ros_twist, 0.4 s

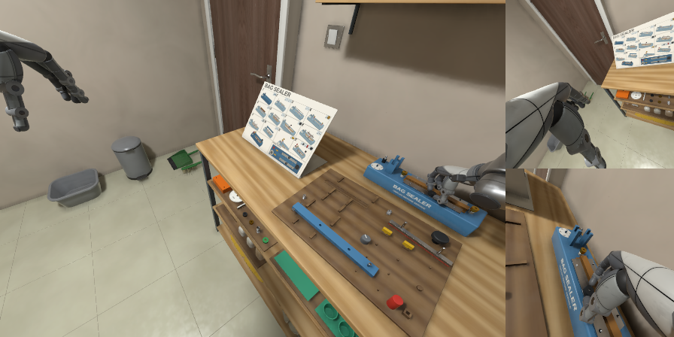R 625 -572 73, 2 -2 -100, 99 -14 2, 12, tips 16 31 122, 18 71 124, 7 47 77, -11 44 69. L 473 398 414, 0 0 -100, -100 0 0, 104, tips 9 10 133, 25 -112 135, 6 -113 135, -11 -113 131. Base. Camera 138 4 569, 76 5 -65, 6 -100 0

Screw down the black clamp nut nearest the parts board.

right_twist: {linear: {x: 0.003, y: -0.002, z: 0.001}, angular: {x: 0.00, y: -0.01, z: 1.29}}
right_gripper: {position: 0.013}
right_thumb: {thumb_x: 0.000, thumb_y: -0.003, thumb_z: -0.001}
right_index: {index_x: 0.000, index_y: 0.000, index_z: 0.000}
right_middle: {middle_x: 0.000, middle_y: 0.000, middle_z: 0.004}
right_ring: {ring_x: 0.000, ring_y: 0.000, ring_z: 0.003}
left_twist: {linear: {x: 0.001, y: 0.000, z: -0.001}, angular: {x: 0.00, y: 0.00, z: 0.00}}
left_gripper: {position: 0.104}
left_thumb: {thumb_x: 0.000, thumb_y: 0.000, thumb_z: 0.000}
left_index: {index_x: 0.000, index_y: 0.000, index_z: 0.000}
left_middle: {middle_x: 0.000, middle_y: 0.000, middle_z: 0.000}
left_ring: {ring_x: 0.000, ring_y: 0.000, ring_z: 0.000}
cmd_vel: {linear: {x: 0.000, y: 0.000}, angular: {z: 0.000}}
